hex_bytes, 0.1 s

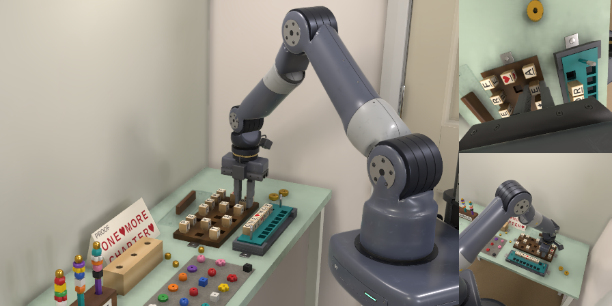R 51 800 1791, 0 100 -1, 92 0 -40, 20. Base. Camera 836, 1 35 94, 100 -2 0

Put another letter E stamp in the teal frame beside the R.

800800800800800800FFF800800800
